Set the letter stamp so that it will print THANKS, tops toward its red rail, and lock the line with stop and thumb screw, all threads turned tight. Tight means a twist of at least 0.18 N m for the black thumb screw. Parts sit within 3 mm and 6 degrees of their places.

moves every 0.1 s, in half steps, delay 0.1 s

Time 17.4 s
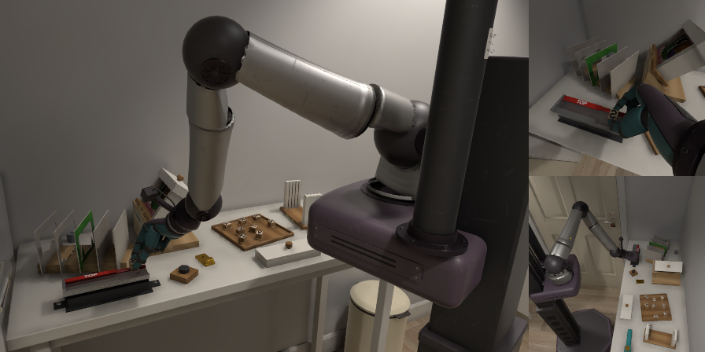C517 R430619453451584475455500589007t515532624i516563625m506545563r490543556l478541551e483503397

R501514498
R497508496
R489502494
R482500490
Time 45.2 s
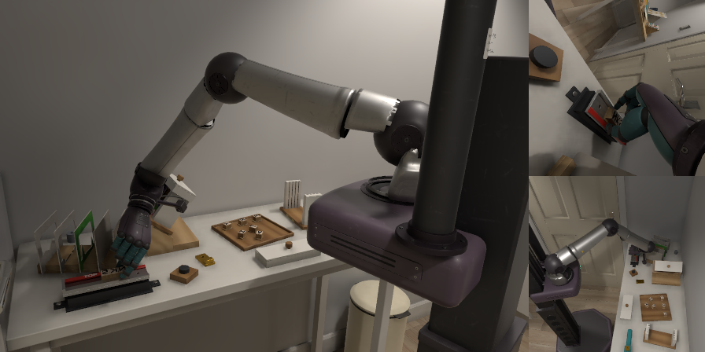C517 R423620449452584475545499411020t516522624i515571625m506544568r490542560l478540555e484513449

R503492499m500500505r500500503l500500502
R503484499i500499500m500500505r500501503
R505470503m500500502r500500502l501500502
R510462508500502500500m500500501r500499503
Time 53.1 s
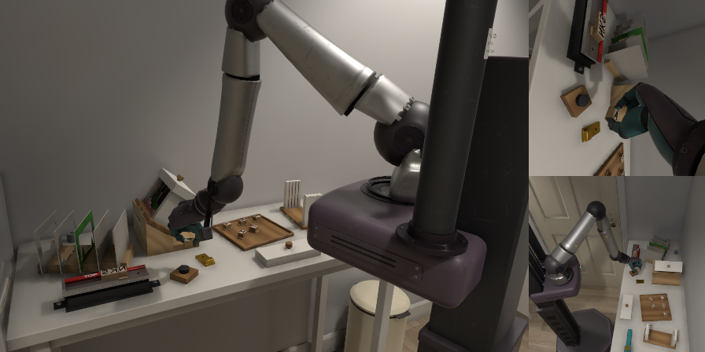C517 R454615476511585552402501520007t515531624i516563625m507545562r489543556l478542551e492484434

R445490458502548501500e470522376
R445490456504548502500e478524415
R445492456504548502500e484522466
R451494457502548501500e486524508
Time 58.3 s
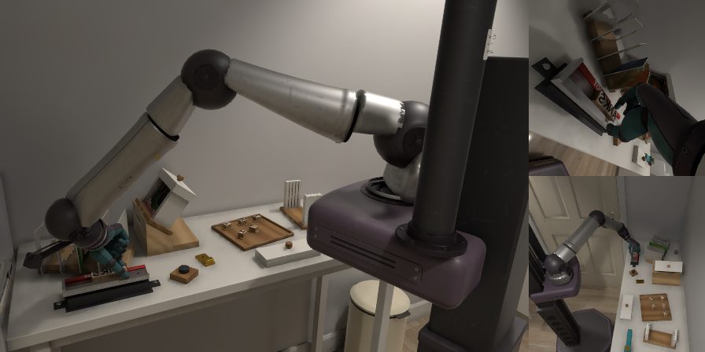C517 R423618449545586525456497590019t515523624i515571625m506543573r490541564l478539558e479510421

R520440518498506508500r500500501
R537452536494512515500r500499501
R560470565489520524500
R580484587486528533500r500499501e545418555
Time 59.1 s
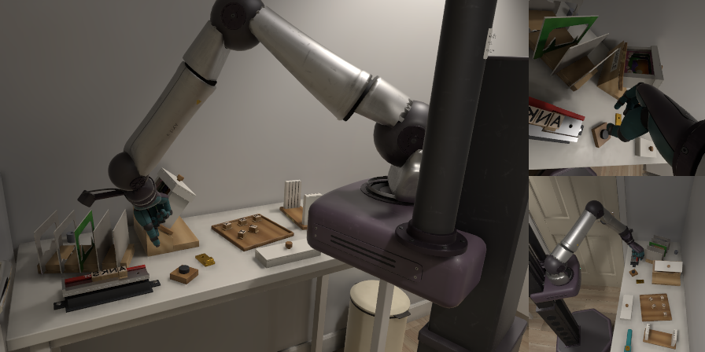C517 R443608471519598506481497598019t515523624i515571625m506543574r490540566l479539559e493483435

R606500606494536547500e531464515
R605498604497536546500
R596500594499534543500
R589500583501532539500e507500520
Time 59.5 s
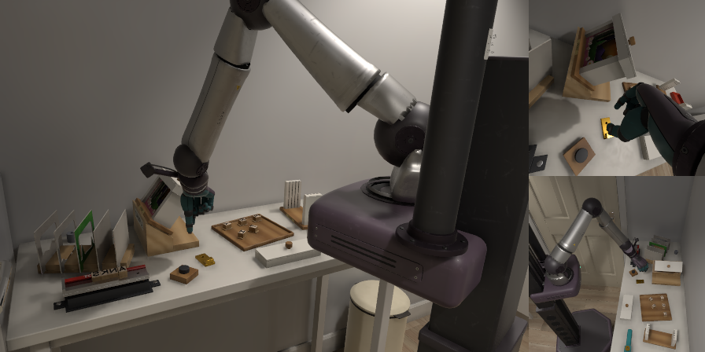C517 R463608493487599502506498600019t515523624i515571625m506543574r490540566l479539559e497478436

R586500580505530537500e527498567
R590500586506532538500e552498613
R589502588509532542500e569504632
R583504585511532543500e572514627
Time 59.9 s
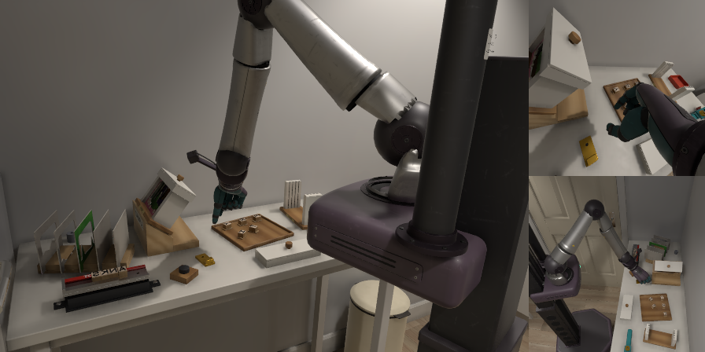C517 R478609509465593510526499596019t515523624i515571625m506543574r490540566l479539559e505478453

R574510573511528538500e563526610
R555526553508520527500e539538586
R534544533505512516500
R515560515
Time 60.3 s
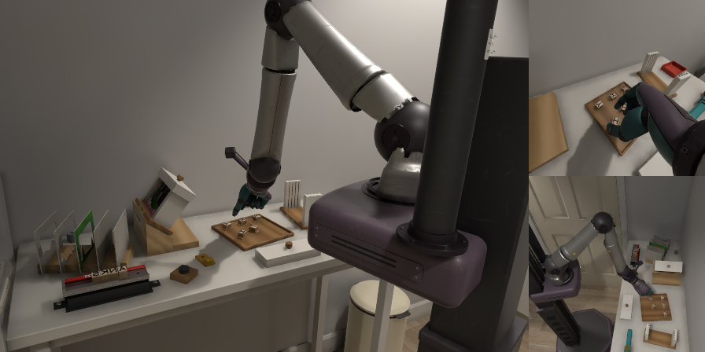C517 R488613520451585521540501592019t515523624i515571625m506543574r490540566l479539559e513484470

R506566506503502504500
R503556499
R501538498
R501518498
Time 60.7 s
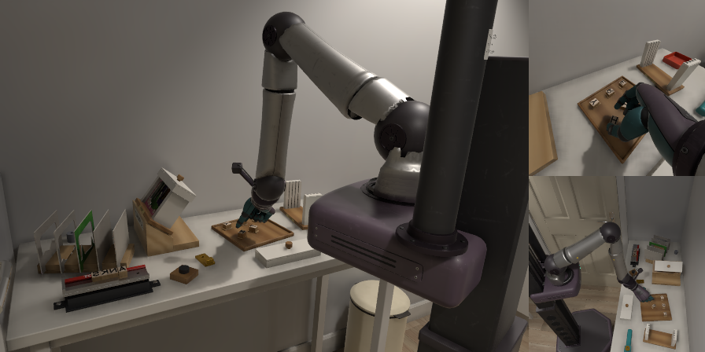C517 R488623521450584522540500591019t515523624i515571625m506543574r490540566l479539559e510494476

hold
R503500499
hold
hold
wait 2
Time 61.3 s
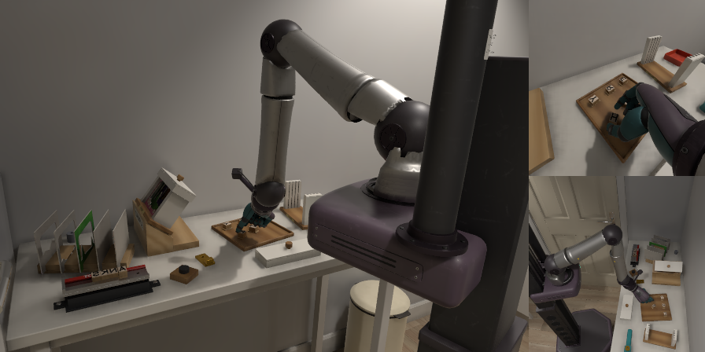C517 R488624521450584522540500591019t515523624i515571625m506543574r490540566l479539559e510495476

R501498498
hold
hold
R501500498
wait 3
R502498501
R504500502
R504504505
R506512506
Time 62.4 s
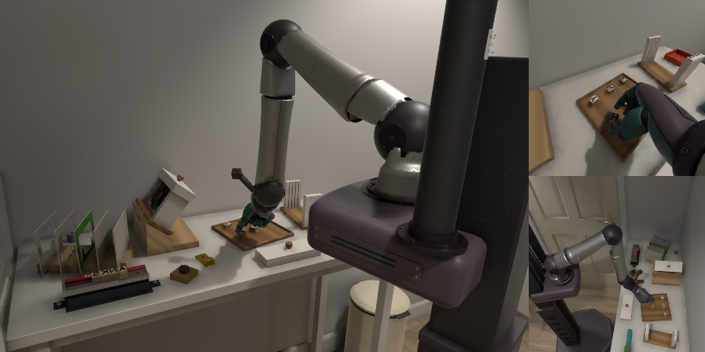C517 R488624521450584522540500591019t515523624i515571625m506543574r490540566l479539559e510496476

R504518505
R504524502
R502520501
R503514499
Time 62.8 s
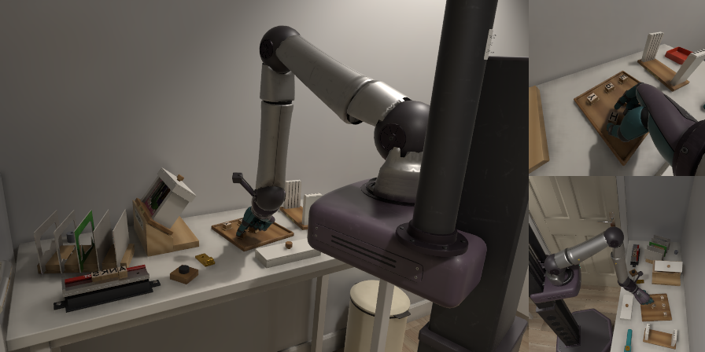C517 R489629522450584522540500591019t515523624i515571625m506543574r490540566l479539559e510500478

hold
hold
hold
Rt500505500i500496500
hold
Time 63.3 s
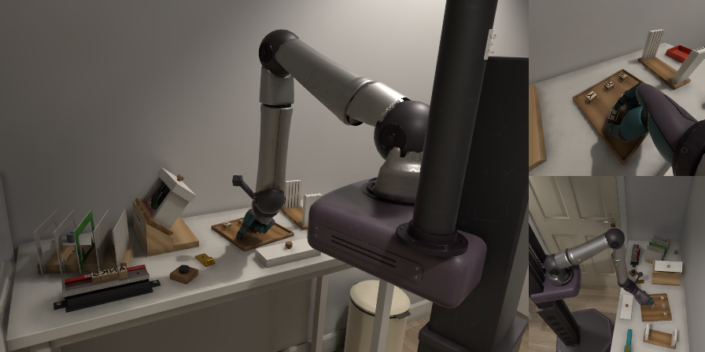C517 R489629522450584522540500591016t515525624i516569625m506543574r490540566l479539559e509500478

Rt500505500i500495500
Rt500504500i500495500
Rt500504500i500495500
Rt500504500i500495500
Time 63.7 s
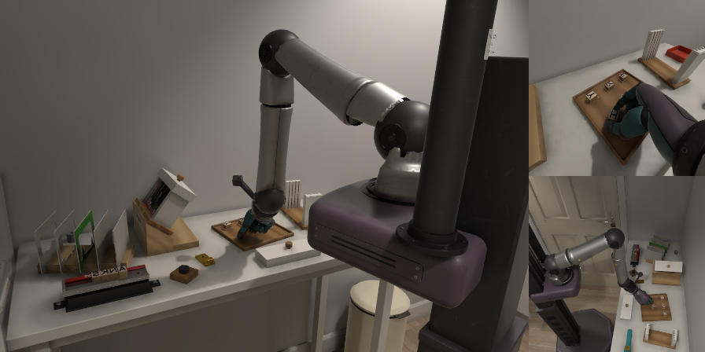C517 R489629522450584522540500591009t515530625i516564626m506543574r490540566l479539559e509500478

Rt500502499i500497499
Rt501509497i501491497m500500498r500500498l500501499
Rt501515495i502485495m500500497r500500497l501500497
Rt501517495i502484495m500500497r500500497l501500497
R500498500m500500497r500500497l501500497
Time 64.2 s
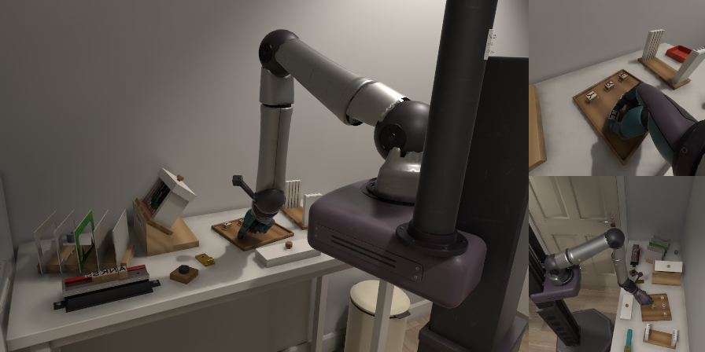C517 R489629522450584522540500591007t515531624i515562625m506543572r490540563l479539557e509500478

R500492500m500500497r500500497
R500480500m500500497r500500497l500500498
R503464499m500500497r500500497l500500498
R500450496
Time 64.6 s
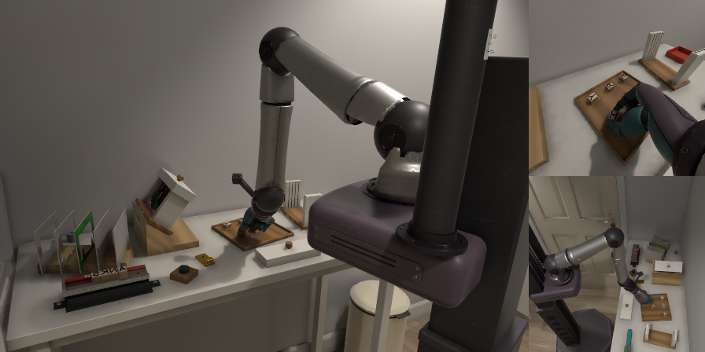C517 R488626522450584522540500591007t515531624i515562625m506544568r490540560l479539554e510497477

R490450485498494499500m500500497r500501497l500501498
R476460469498488499500
R454474447500480500500m500500497
R436484426500472500500
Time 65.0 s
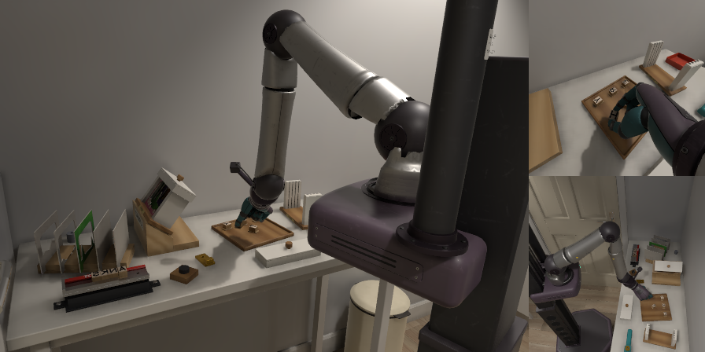C517 R483618515448584517532501595007t515531624i515562625m507544564r490541557l479540552e511490473

R423488412500466500500m500501498r500501499l500501499
R417490402500462500500
R415490401500462500500
R414488400500462500500r499502499l500501500
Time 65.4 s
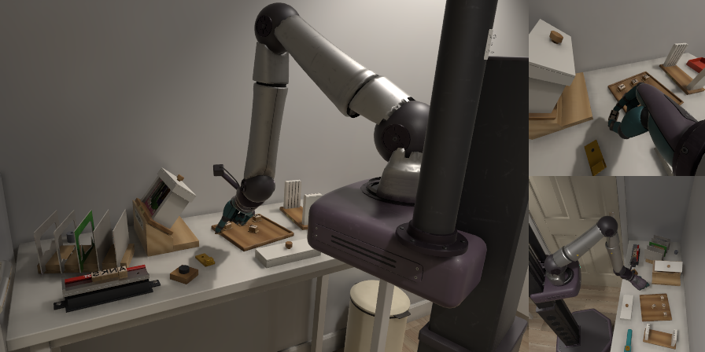C517 R467617497446584505510500600008t515531624i515562625m507545563r490542556l478541551e506488466

R414488400500462500500
R414490400500460500500
R415490402499460502500
R415490402499462502500
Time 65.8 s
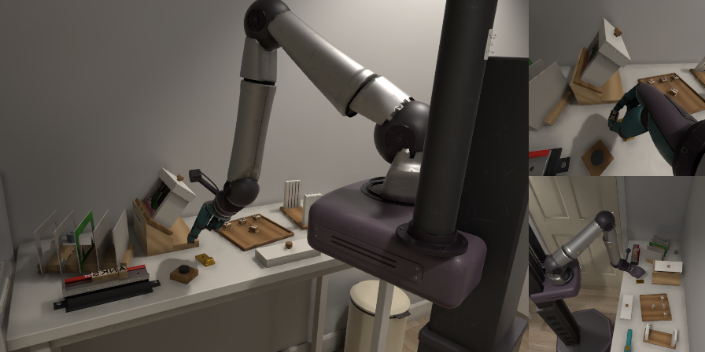C517 R453615480447584493488500599008t515531624i515562625m507545563r489543556l478542551e501487458

R413488401499462502500
R414488400500462500500e475498454
R421490408500464500500e478500458
R431492418500468500500
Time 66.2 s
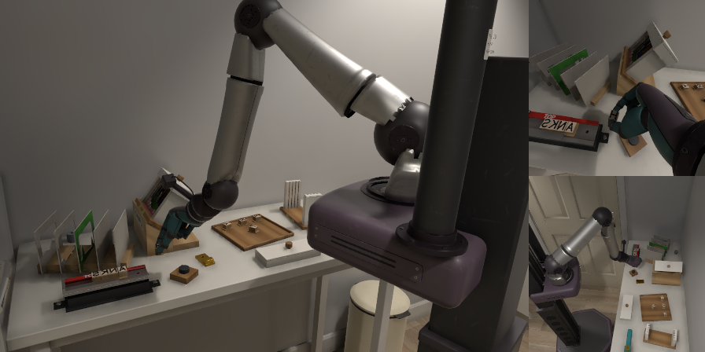C517 R435613460450584480462500593008t515531624i515562625m507545563r489543556l478542551e497486450

R449500440499476502500
R468506459499484502500
R486510481
R495508493
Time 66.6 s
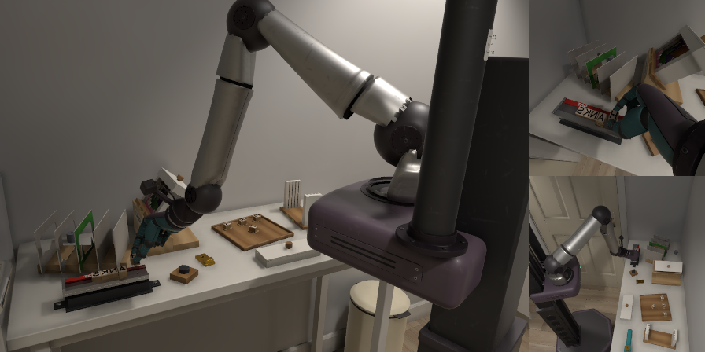C517 R430615452452584475454500589008t515531624i515562625m507545563r489543556l478542551e494489448

hold
R502500501500500500500
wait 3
R504504500
R507510499
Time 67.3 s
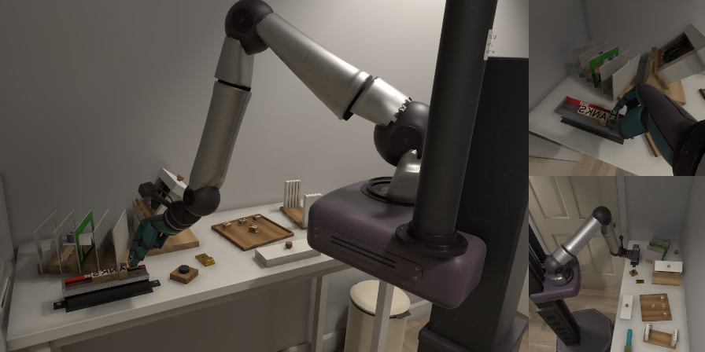C517 R429615453452584475454500589008t515531624i515562625m507545563r489543556l478542551e494489448

R507518499501502503500
R506520501
R504520500501502503500
R503516499
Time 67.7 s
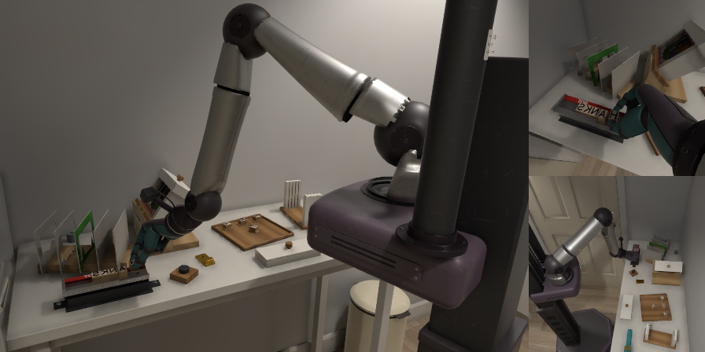C517 R430619453451584475455500589008t515531624i515562625m507545563r489543556l478542551e492493449

R496510495
R487504491
R479500488
R477498487
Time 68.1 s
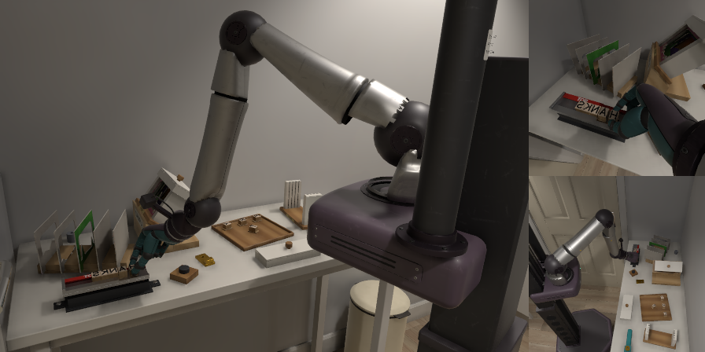C517 R428621451451583476455499589008t515531624i515562625m507545563r489543556l478542551e490495448

R481498489
R486498492
hold
R499498497
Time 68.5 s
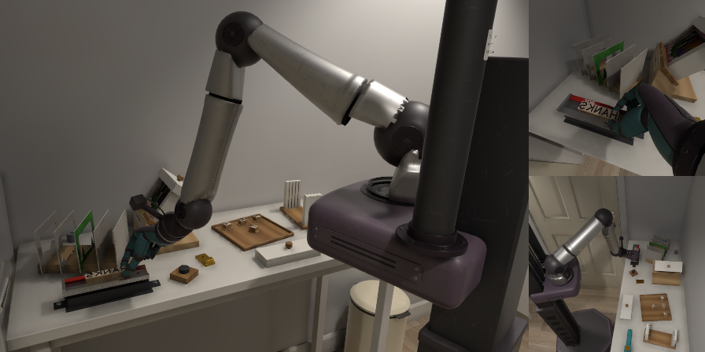C517 R425621450451584476455499589008t515531624i515562625m507545563r489543556l478542551e489495446

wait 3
Rt501512496i502488496
Rt500504499i500496499
Rt500499500i500501500
Rt500497500i500503500
Rt500495500i500505500
Rt500494500i500506500m500498503r500498504l501498503
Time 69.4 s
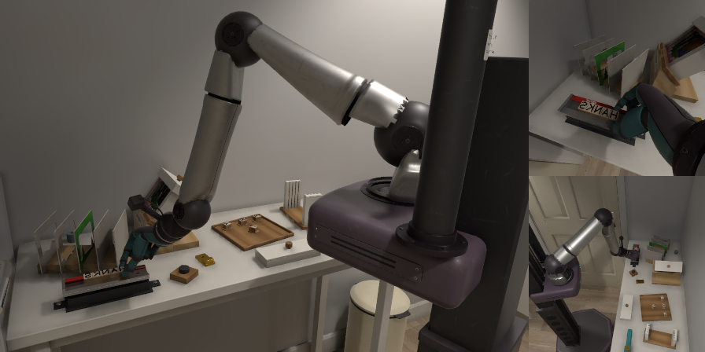C517 R424620449451584476455499589011t515528624i515565625m507545563r489543556l478542551e489495445

Rm500498507r500499503l500499503
Ri500502500m500498507r500498506l501498505
R502496501m500500506r500500504l500499503
R502486501m500501505r500500504
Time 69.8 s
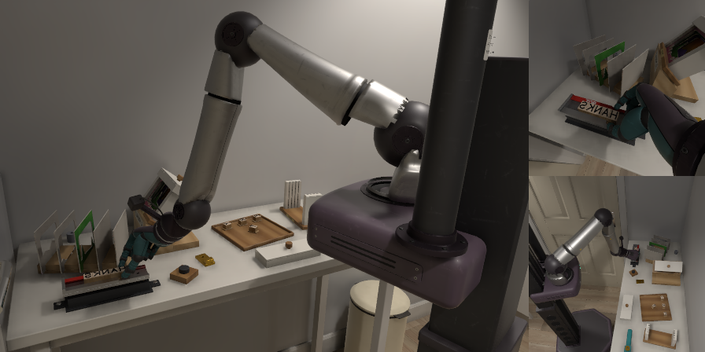C517 R424621449451584476455499589018t515523624i515570625m507542570r490541561l478540555e489495445

R502472501r500500502l500500502
R504448500r500500502
R504424500r500500502l501500502
R504402502
